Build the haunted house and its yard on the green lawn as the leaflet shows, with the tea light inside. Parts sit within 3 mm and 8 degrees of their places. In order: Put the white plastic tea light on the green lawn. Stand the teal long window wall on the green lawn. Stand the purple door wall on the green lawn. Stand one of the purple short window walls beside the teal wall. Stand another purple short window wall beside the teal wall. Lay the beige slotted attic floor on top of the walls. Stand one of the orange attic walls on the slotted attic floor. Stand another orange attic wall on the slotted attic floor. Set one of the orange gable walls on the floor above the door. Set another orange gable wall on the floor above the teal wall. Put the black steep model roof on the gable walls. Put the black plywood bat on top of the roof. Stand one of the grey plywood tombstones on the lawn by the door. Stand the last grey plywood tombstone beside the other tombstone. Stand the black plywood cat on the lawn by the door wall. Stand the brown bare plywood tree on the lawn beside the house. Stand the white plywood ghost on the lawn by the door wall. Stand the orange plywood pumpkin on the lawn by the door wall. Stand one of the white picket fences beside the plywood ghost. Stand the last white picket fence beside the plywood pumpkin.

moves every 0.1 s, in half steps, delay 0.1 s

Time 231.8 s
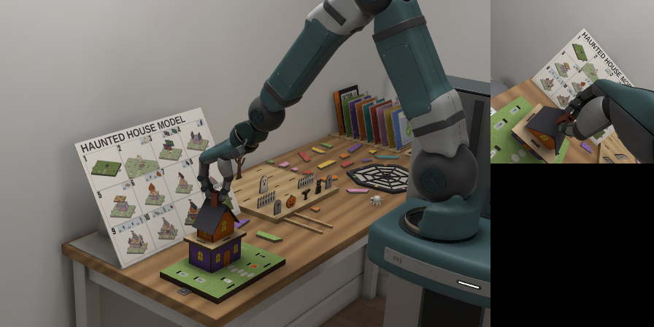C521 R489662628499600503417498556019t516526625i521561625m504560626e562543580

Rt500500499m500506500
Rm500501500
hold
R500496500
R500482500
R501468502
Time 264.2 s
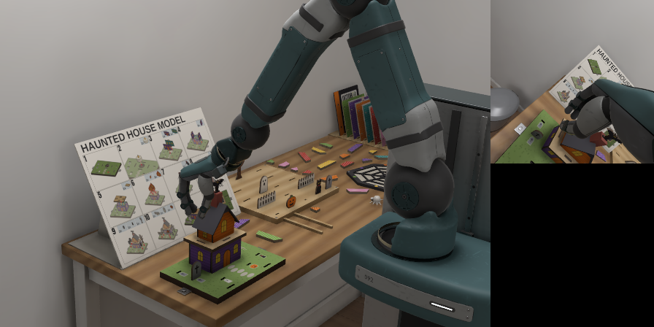C521 R480661607497600505417495556014t515532624i521561625m504561626e549541560

R500432500502498499500
R499456498
R500472500
R500488500
hold
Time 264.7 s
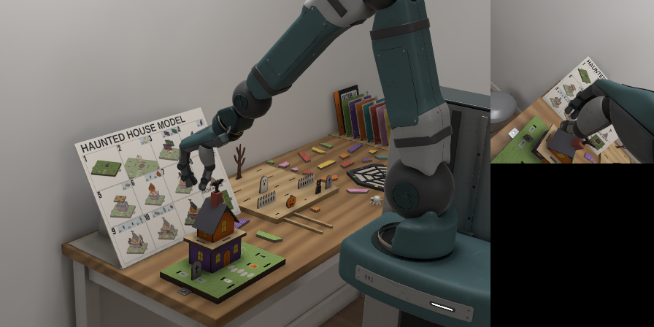C521 R480647607497600506417494555014t515532624i521561625m504561626e560536553

hold
hold
B496500500
B489500500
B481500499
B473500499
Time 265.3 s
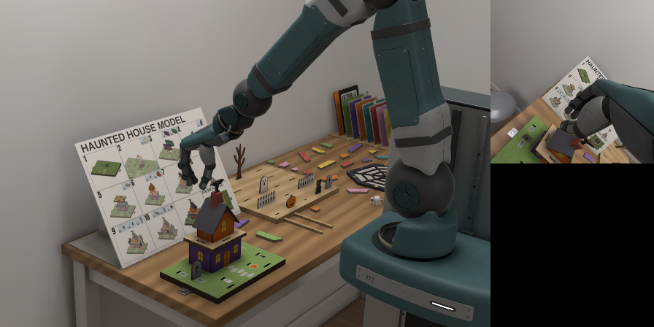C521 R481647608498600506417494555014t515532624i521561625m504561626e561536554

B466500499
B459500499
B453500498
B447500498
B442500498
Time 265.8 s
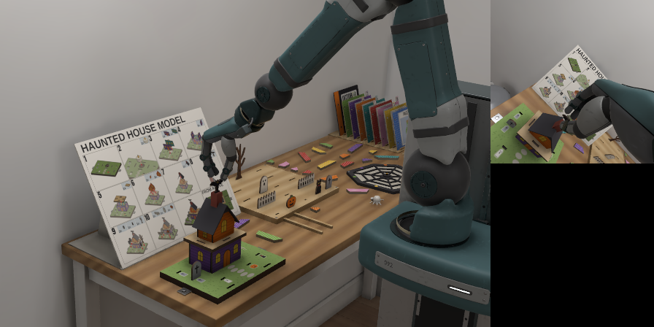C521 R492647623497600506417494555014t515532624i521561625m504561626e572536569

B437500498
B433500498
B429500498
B426500498
B425500498
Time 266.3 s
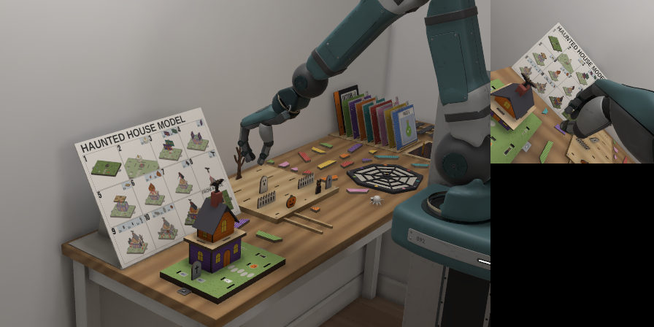C521 R513647649497600506417494556014t515532624i521561625m504561626e592536595

B424500497
B423500497
B424500498
B425500498
B428500498
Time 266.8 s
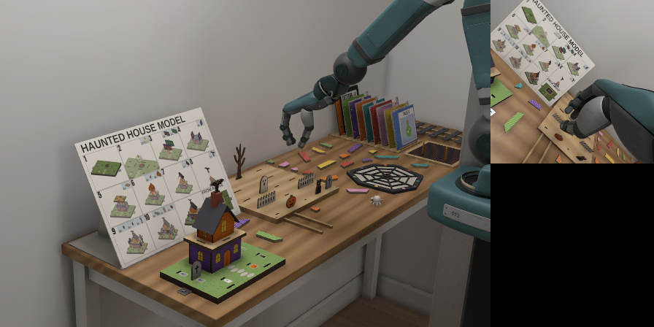C521 R538647681497600506418494556014t515532624i521561625m504561626e617536625

B431500498
B435500498
B438500498
B444501498
B449500498
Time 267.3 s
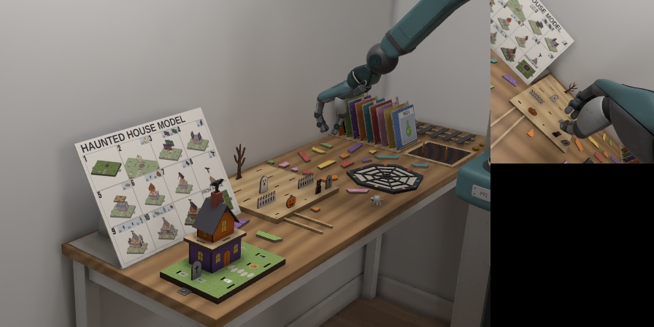C521 R560647709497600506418494557014t515532624i521561625m504561626e639536653

B455500500
B462500501
B469500499
B477500499
B484500499
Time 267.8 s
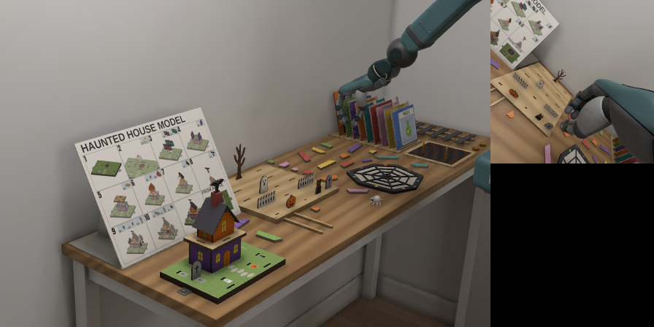C521 R574647726497600506418494557014t515532624i521561625m504561626e653536670

B491500500
hold
hold
R498504501t500499500i500501500m500502500
R494520506i500502500
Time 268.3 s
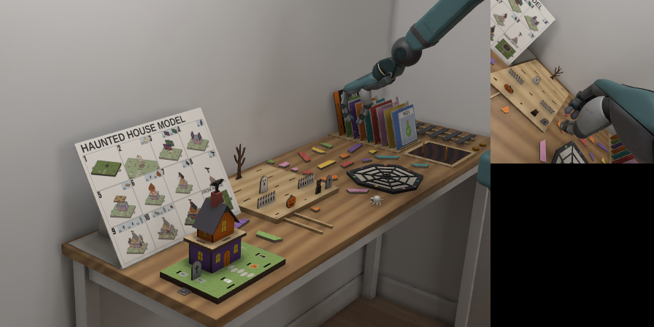C521 R577647730498600506418494557014t515532624i521561625m504561626e656536674

R487538514
R479562521
R474578528
R473586529
R473586529501502502500
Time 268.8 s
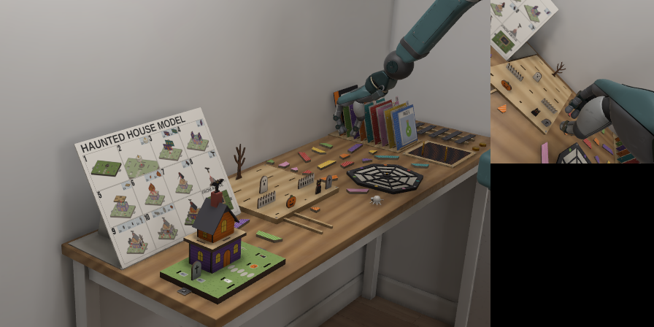C521 R573659734498600506418495557017t515531624i521563625m504563626e646541681

R473588529
R474588531
R475588530
R480586525
R486572517
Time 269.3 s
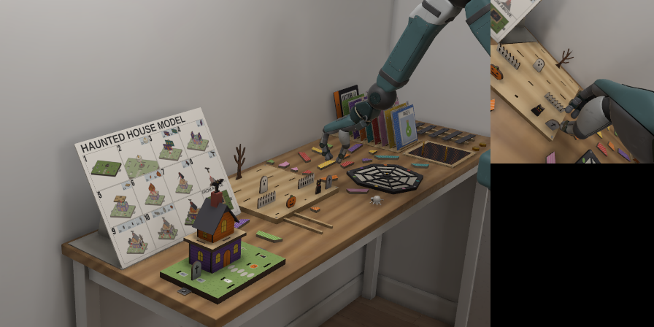C521 R566681741498600506419495558017t515531624i521563625m504563626e629555695

R493556508
R499538503
R502526499500500500500
R500512500
hold
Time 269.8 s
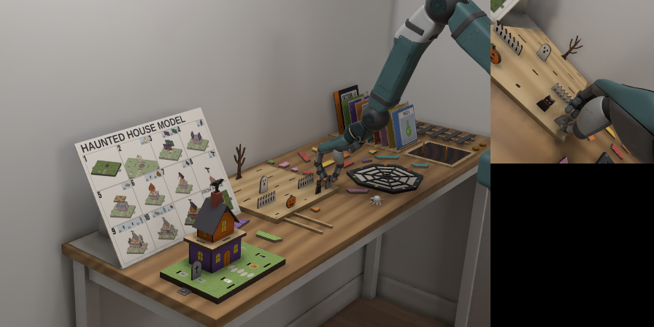C521 R564695744498600507419494558017t515531624i521563625m504563626e622565701

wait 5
R501498502
hold
hold
hold
Rt500505500i500496500m500494500
hold
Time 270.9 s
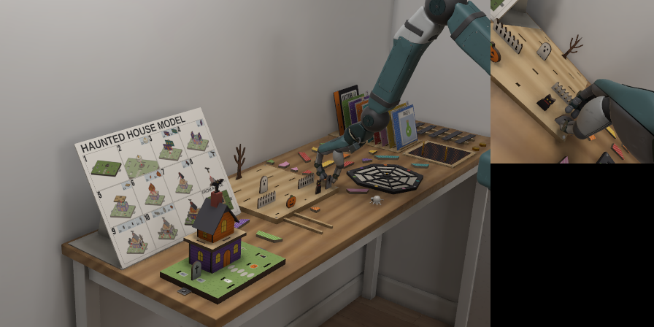C521 R564695744498600507419494558016t515531624i521563625m504563626e622565702

Rt500505500i500495500m500494499
Rt500505500i500495500m500494499
Rt500504500i500495500m500494500
Rt500505500i500495500
Rt500500499i500495500m500501500
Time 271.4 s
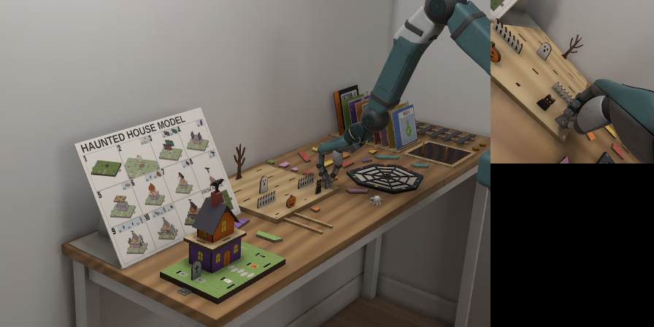C521 R564695744498600507419494558002t515538625i521555626m504553626e622565702

Rt500504499i499499499m500498499
Rt501508497i499497498m501497498
Rt501511497i499496498m501495498
Ri500495498
hold
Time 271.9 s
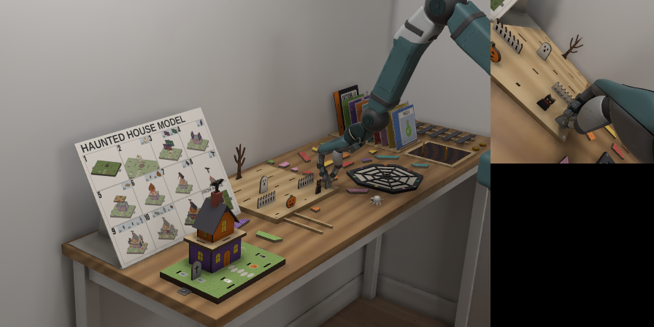C521 R564695744498600507419494558000t515539624i521554625m504553625e622565702

R502488499
R502464499
R505434497
R511410496
R518398495500502500500
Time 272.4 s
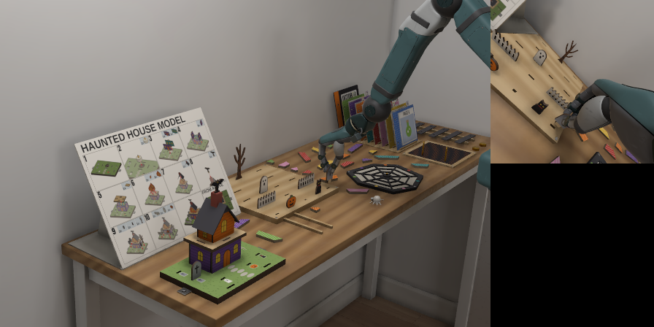C521 R565686743498600507419494558000t515539624i521554625m504553626e625560699

R519394494
R518394492500502500500
R518392492
R519404494500502500500
R516422496
